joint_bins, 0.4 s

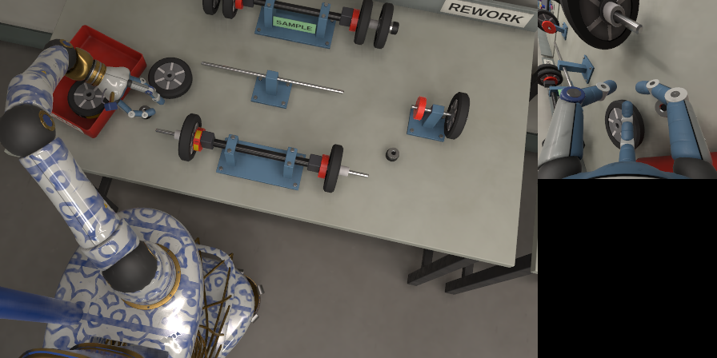R joints -49 45 -24 90 -27 77 -47, 489 87 75, -2 -77 -63, 3 63 -77, 31, tips 0 -26 146, 20 11 146, -19 11 146. Torso joints 440. Base. Camera -40 -314 1293, 30 6 -95, 19 -98 0

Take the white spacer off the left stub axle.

112 143 124 130 116 149 143 64 128 128 128 129 129 128 127 129 128 128 128 128 128
